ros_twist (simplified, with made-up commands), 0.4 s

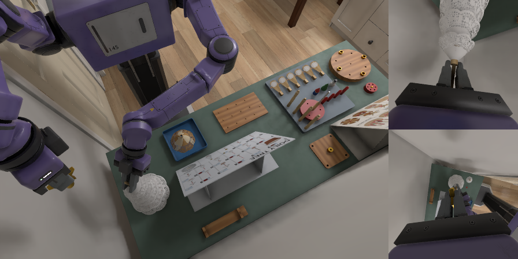R 601 -205 588, 9 -17 -98, -89 -47 0, 10. L 581 -172 287, 50 -50 -71, 71 70 0, 15. Camera 768 14 973, -38 10 -92, 39 92 -6

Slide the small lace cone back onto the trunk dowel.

right_twist: {linear: {x: 0.000, y: 0.000, z: 0.000}, angular: {x: 0.00, y: 0.00, z: 0.00}}
right_gripper: {position: 0.000}
left_twist: {linear: {x: 0.001, y: 0.000, z: 0.002}, angular: {x: 0.00, y: 0.00, z: 0.00}}
left_gripper: {position: 0.036}
